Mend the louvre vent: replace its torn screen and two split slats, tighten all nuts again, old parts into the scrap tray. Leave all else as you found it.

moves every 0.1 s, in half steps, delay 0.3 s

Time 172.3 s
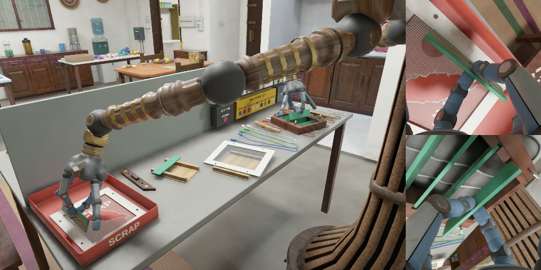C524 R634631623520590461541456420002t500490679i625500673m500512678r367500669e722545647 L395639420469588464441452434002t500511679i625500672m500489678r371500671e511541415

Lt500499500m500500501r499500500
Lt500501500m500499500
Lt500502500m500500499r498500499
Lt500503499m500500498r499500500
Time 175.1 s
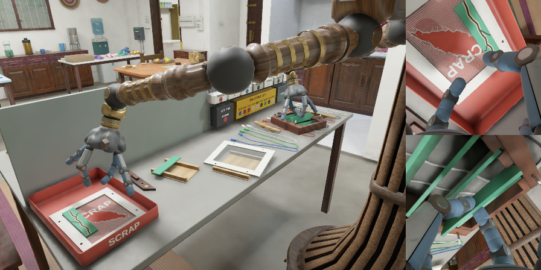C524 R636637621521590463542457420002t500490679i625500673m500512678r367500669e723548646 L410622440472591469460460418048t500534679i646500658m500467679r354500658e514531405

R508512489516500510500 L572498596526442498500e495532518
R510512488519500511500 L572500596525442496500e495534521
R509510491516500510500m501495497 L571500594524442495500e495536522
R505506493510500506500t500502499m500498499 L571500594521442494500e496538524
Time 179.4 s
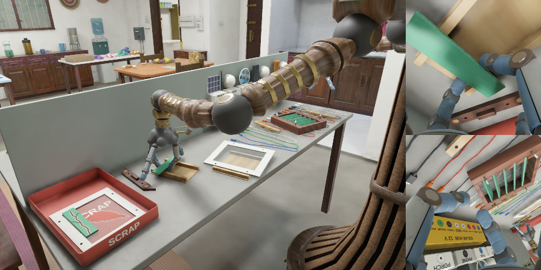C524 R667607677461584463442446439022t500479679i639500664m500520679r354500657e767541628 L453646500496600494588500452035t500526679i633500668m500471679r365500667e516563419

R501500497502500499500i504500496 L499474498
R501500497i503500497 L499468498
R501498497 L501466497
L502470499e492484502
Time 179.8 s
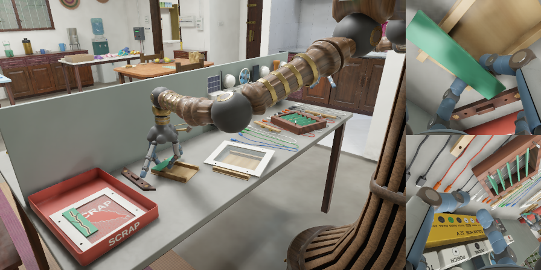C524 R669606681458582462439443445022t500479679i643500660m500520679r354500657e767541628 L453642500496600494588500452035t500526679i626500672m500471679r366500667e516561419

L502484499e493488504
hold
hold
hold
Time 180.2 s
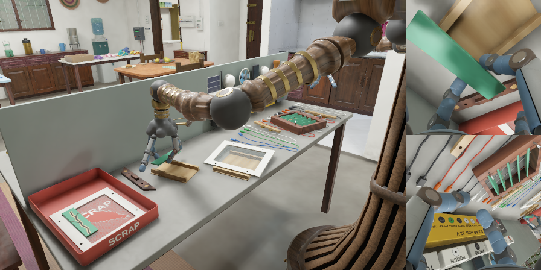C524 R669606681458583463438444445022t500479679i646500658m500520679r354500657e767541628 L453636500496600494588500452035t500526679i626500672m500471679r366500668e515558418

hold
hold
R500498496
hold
hold
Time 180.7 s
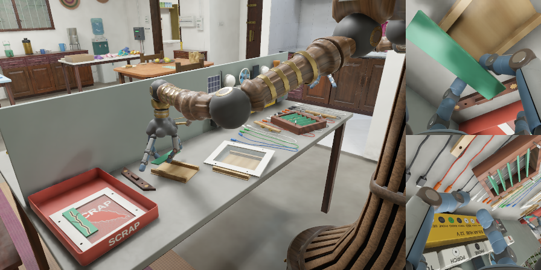C524 R669606681458583463438444445022t500479679i646500658m500520679r354500657e767541628 L453636500496600494588500452035t500526679i626500672m500471679r366500668e515558418

hold
R488498486 L515492508501506497500
R474496470499500503500 L531482522503514496500
R458494452e499508498 L553470539503526496500
R446492436497500504500e499508498 L571460549504534496500
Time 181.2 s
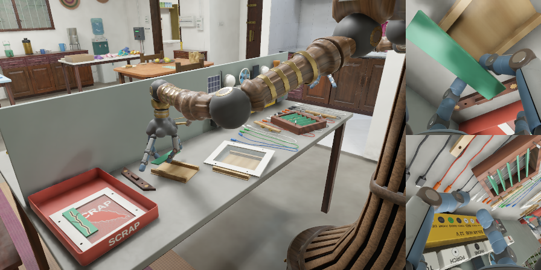C524 R669606681458583463438444445022t500479679i646500658m500520679r354500657e767541628 L453636500496600494588500452035t500526679i626500672m500471679r366500668e515558418

R433492424496502506500e497512499 L584454561506538495500e491486509
R428492418496502506500e494518501 L589454567506540495500e487486515
R424490415496500506500e488520504 L592464568509544491500e490496521
R421490414496500506500e483520506 L593474570513546487500e494508523
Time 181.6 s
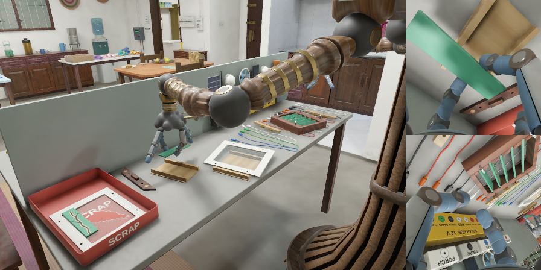C524 R660605671457582462439442445022t500479679i646500658m500520679r354500657e768543627 L464630507498600496578499437035t500526679i626500672m500471679r366500668e514557418

R421490414496502506500e479518508 L594482572517546485500e496516524
R424492415496502506500e477520512 L596486571519544484500e498522528
R426492414497500508500e473520513 L598488572521544485500e501528529
R426492414497500508500e468520516 L599488574524544486500e502530530
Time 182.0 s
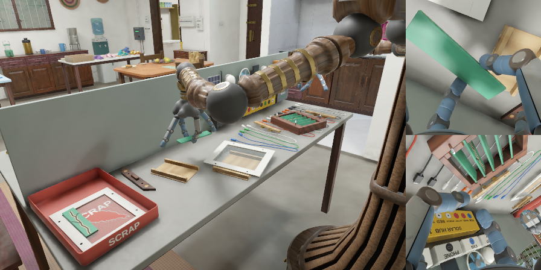C524 R643604653453579461441439447022t500479679i646500658m500520679r354500657e766546627 L484622523503600503554501416035t500526679i626500672m500471679r366500668e513555421

R424490415496500506500e461518520 L596488573525544488500
R424490415496502506500e454520520 L596488573526542489500
R424492415496502506500e453518521 L596490571527542491500
R424492415496500506500e447518524 L596490571528540493500
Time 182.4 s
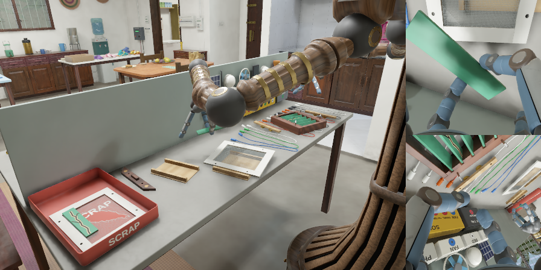C524 R626602635450576459443435449022t500479679i646500658m500520679r354500657e761549630 L505619539516598514523510403035t500526679i626500672m500471679r366500668e512560426

R424492415496500506500e441516525 L596488573530540494500
R425492417497502508500e436516523 L596488573531540496500
R432492422497502508500e436516520 L597488570531538496500
R441492431496500506500 L597488570534536496500
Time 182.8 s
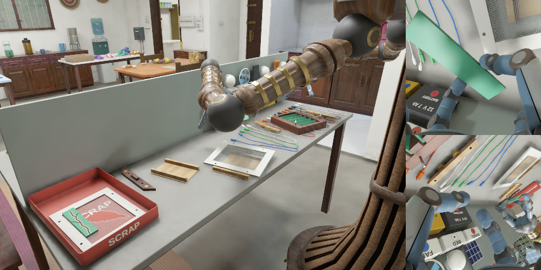C524 R609600617447573458445432451022t500479679i646500658m500520679r354500657e750552635 L527617555529592525493529404035t500526679i626500672m500472679r366500668e513567434

R456494448 L596488573535536498500
R471496465499500503500 L596490571536536500500
R488496484 L591490566536532500500e521538547
L580490558531526500500e519532542
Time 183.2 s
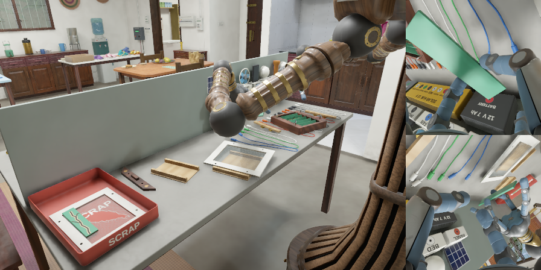C524 R594599600443570457448429453022t500479679i646500658m500520679r354500657e737555640 L548615571540584536468550420035t500526679i626500672m500472679r366500668e516576444

L562492543525520501500e517526534
L540496527518512500500e513520522
L517498512509504500500i499500500m500509496
L505498502
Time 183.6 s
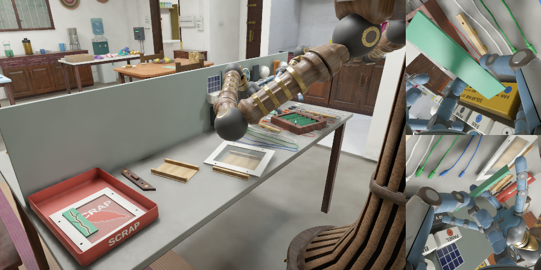C524 R590598596443569456449428453022t500479679i646500658m500520679r354500657e733556641 L568612587550574544450567444035t500526679i626500672m500472679r366500668e520584455

L501498497502500499500
hold
hold
R491510491500502500500
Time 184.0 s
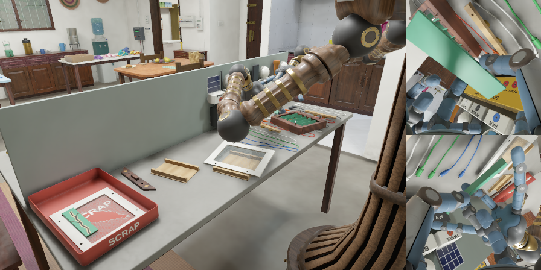C524 R590598596443569456449428453022t500479679i646500658m500520679r354500657e733556641 L573612591552571547447570453035t500526679i624500672m500472679r366500668e521586457

R482522482
R477528476501500497500e465508506
R474530475e462506508
R477528476502502499500
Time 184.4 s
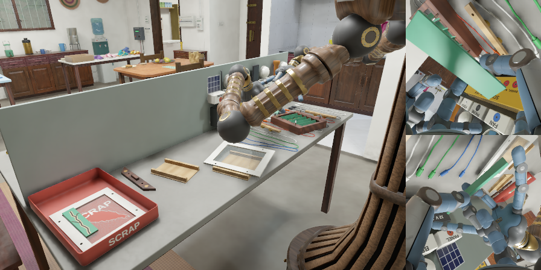C524 R589599595442569457448428454022t500479679i646500658m500520679r354500657e732557641 L573612591553571547447571453035t500526679i624500672m500472679r366500668e522586457

R481524480502502499500
R483516488
R487512496t500503500m500497500 L502498499
R493506499t500505500m500495500
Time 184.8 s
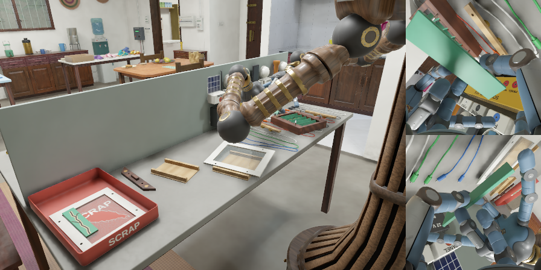C524 R583606591443570457447429454022t500479679i646500658m500520679r354500657e726559642 L573612591553571547447571453035t500526679i624500672m500472679r366500668e522586457

Rt500505500
Rt500505500m500495500
Rt500505500m500495500
R501498497t500505500m500495500
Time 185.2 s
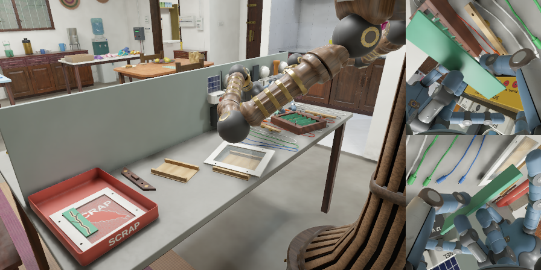C524 R580609589443571457447429453017t500482679i646500658m500518679r354500657e722561642 L573612591553571547447571453035t500526679i624500672m500472679r366500668e522586457

Rt500506500m500494500
Rt500506500m500494500
Rt500503498i499500501m500495497r501500501
Rt500504496i493500506m500492494r505500505 Lt500496498m500506497
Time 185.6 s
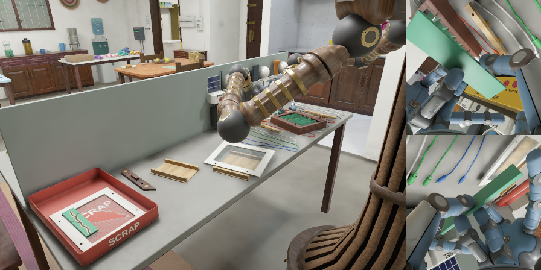C524 R580609589443571458447429453005t500488679i646500658m500513679r354500657e722561642 L573612591553571547447571453035t500526679i624500672m500472679r366500668e522586457

Rr507500506 Lt500499499m500502499
Rt500507497i492500506m500490496r508500507 Lt500501500m500499500
Ri492500506r506500504 Lt500501500m500499500
Ri492500506r503500502 Lt500502500m500498500
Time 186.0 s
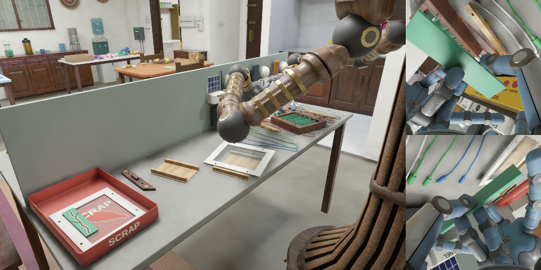C524 R580609589443571458447429453002t500490680i644500659m500511680r355500659e722561642 L573612591553571547447571453035t500527679i624500672m500472679r366500668e522586457

R501498497499502498500i492500505m500490495r502500502 Lt500502500m500498500
Ri493500504m500490494r506500504 L499498498t500506500i504500498m500495500r498500498
R502498499500500500500i495500503r505500503 L490488494t500508500i512500493m500493500r493500495
R502498499i496500502r503500502 L479476490i514500491r491500493
